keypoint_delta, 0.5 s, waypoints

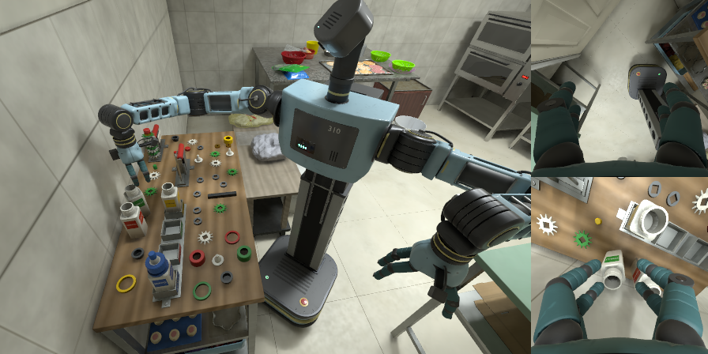R -413 577 633, 1 100 0, 58 -1 -82, 46, tips 19 -31 131, 19 31 131, -19 31 131, -19 -31 131. L 329 488 226, 0 100 0, -83 0 56, 112, tips 19 66 131, 19 -66 131, -19 -66 131, -19 66 131. Base. Camera 1628, 3 66 75, 100 -5 0

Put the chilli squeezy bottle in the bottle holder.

R475520500499499502499500502t500500500i500500500m500500500r500500500 L500500500501500500501500500 B500500500
